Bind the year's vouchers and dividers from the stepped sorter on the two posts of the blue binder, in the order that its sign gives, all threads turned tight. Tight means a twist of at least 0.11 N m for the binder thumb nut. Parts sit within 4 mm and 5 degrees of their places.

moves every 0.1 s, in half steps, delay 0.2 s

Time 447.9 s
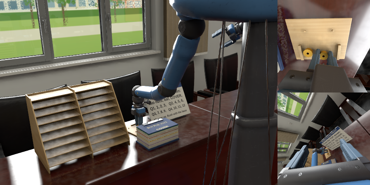C517 R621560685426551544566569530094e665596615 L495685656500600500450500587025e535605589

L504468487500482500500
L506480479500472498500
L507488473500466498500
L507490471500466500500
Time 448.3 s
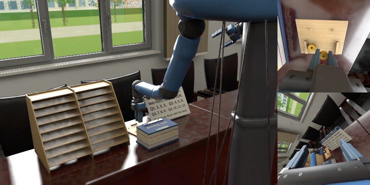C517 R622560685426551544566569530094e665596615 L495677653500600501441499581025e537608585

L508490467498466500500
L508490465498466500500
L508492463500464500500
L508494463500466500500
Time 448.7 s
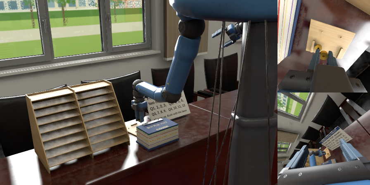C517 R621560685426551544566569530094e665596615 L497675647500600500422500563025e540611578

L508494465500468500500
L508494467500470500500
L506496475500478500500
L505496485500486500500
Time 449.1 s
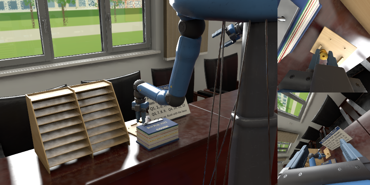C517 R621560685426551544566569530094e665596615 L499673638500600500408500540025e544613571

L501498492
hold
hold
hold
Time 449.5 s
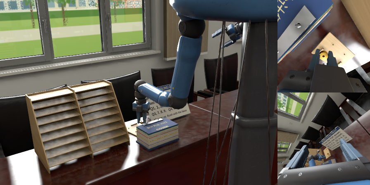C517 R622560685426551544566569530094e665596615 L499673635500600500405500532025e545614569

L502498500
R500490500e500490500 L502488500e500490500
R500474500e500474500 L500472498e500474500
R500458498e500460502 L500458498e500462500
R500450498e501454506 L500452498e500458500
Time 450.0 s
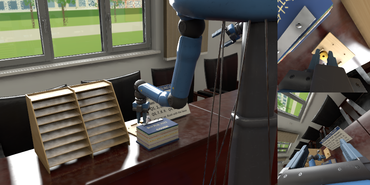C517 R621558685426551544566569530094e665594616 L500671636500600500405500532025e545611569

R500450498e501454506 L500452500e500458502
R500456498e500458502 L500456500e500460502
R500464500e501464496 L500464500e500460500
R500478500e500472490 L500478500e500464500
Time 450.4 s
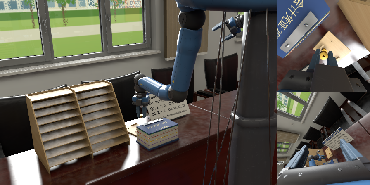C517 R621547685426551544566569530094e665584617 L499661635500600500405500532025e545602569

hold
hold
hold
hold
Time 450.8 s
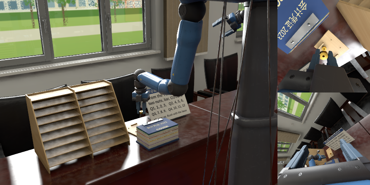C517 R621544685426551544566569530094e665580615 L500657635500600500405500532025e545597569

hold
L503498494500494500500
L504496487500488500500
L508496477500480500500
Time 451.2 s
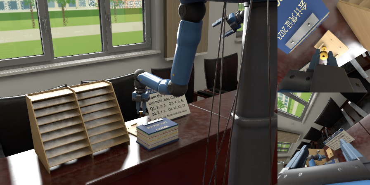C517 R621544685426551544566569530094e665580615 L500657635500600500405500530025e545597569

L511496471500474500500
L512496467500472500500
L512496464498468500500
L514496464498466500500
